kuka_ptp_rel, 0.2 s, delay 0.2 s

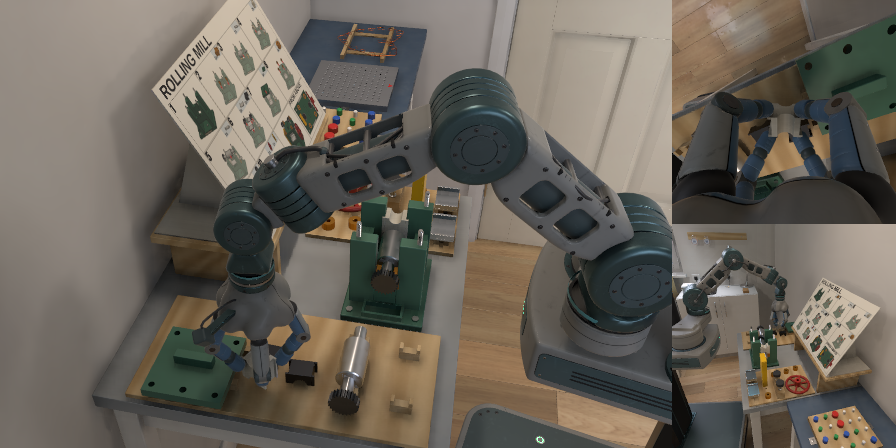R joints -85 66 42 83 0 54 76, 506 319 65, 0 0 -100, 55 -84 0, 42, tips 0 -31 157, 30 0 157, 0 30 157, -29 0 157. Torso joints 592. Base. Camera 156 875 849, 30 -71 -63, -92 -39 0

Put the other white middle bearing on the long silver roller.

PTP_REL {A1 -0.24, A2 0.82, A3 -0.86, A4 0.93, A5 -0.02, A6 -0.12, A7 -0.83}
GRIP(27.3)
